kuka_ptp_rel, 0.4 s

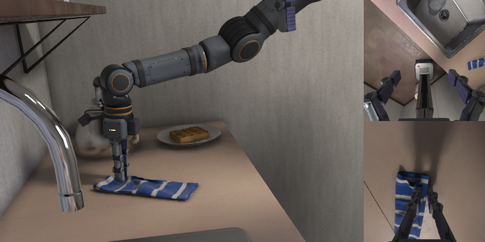R joints 30 40 46 31 -80 37, 501 -584 23, 4 -7 -100, -89 -45 0, 14. L joints 80 -23 35 -4 -116 21, 631 -15 358, 0 0 -100, 0 -100 0, 106. Torso joints 881. Camera 1095 157 394, -72 -64 -26, -65 76 -8

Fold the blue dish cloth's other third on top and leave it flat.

R: PTP_REL {A1 -2.02, A2 1.69, A3 4.07, A4 1.18, A5 -2.91, A6 1.24}
L: PTP_REL {A1 0.08, A2 0.05, A3 -0.18, A4 0.06, A5 0.10, A6 0.00}
